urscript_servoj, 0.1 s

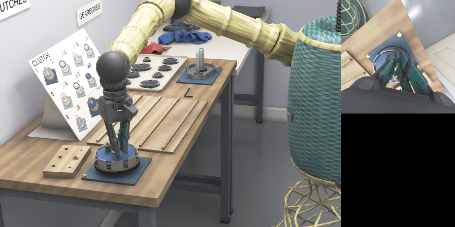R joints 116 4 71 79 119 80 -41, 747 210 98, 0 0 -100, 94 33 0, 9. Torso joints 485. Base. Camera 714 1639 793, -7 -92 -39, -100 9 -3
servoj([2.0263, 0.0619, 1.2341, 1.3840, 2.0838, 1.3886, -0.7120])
rq_move(235)
set_torso([0.485])
set_base([0.000, 0.000, 0.0000])

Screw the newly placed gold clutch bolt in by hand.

servoj([2.0691, 0.0403, 1.1659, 1.3688, 2.1439, 1.3403, -0.3142])
rq_move(255)
set_base([0.000, 0.000, 0.0002])
